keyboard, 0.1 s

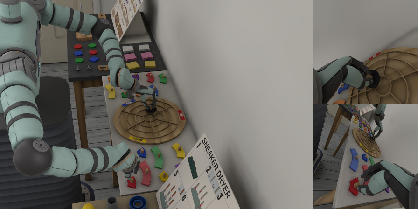R -61 1000 911, 0 100 0, 40 0 92, 19, tips 13 24 105, 20 55 106, 5 55 105. L -2 987 1280, 16 99 -4, -87 12 -48, 5, tips 13 -31 104, 20 -49 105, 5 -48 105. Base. Camera 1051, 2 61 79, 100 -3 0

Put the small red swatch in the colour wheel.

R> x1 L> a1 f5 s2 x5
